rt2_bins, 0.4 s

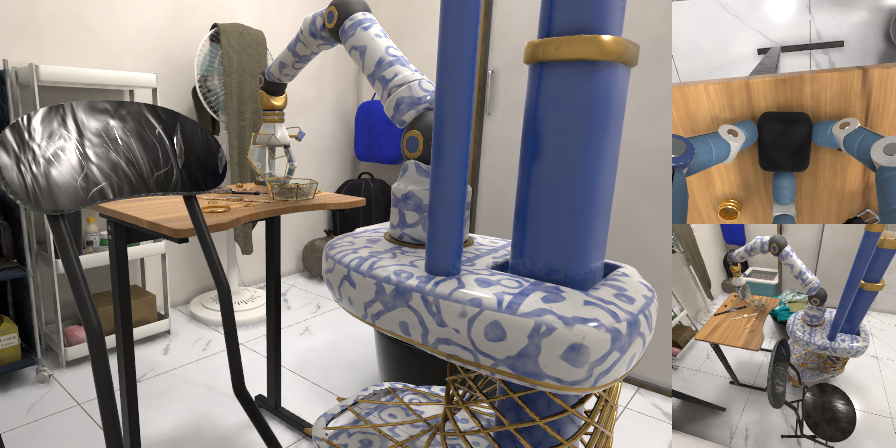R 602 -98 709, -1 0 -100, -82 57 1, 40, tips 0 -29 147, 25 16 146, -23 13 146. Base. Camera -406 757 875, 66 -72 -21, -74 -68 2

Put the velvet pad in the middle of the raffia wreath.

0 128 128 128 128 128 128 214 128 132 127 126 126 128 131 126 128 128 128 128
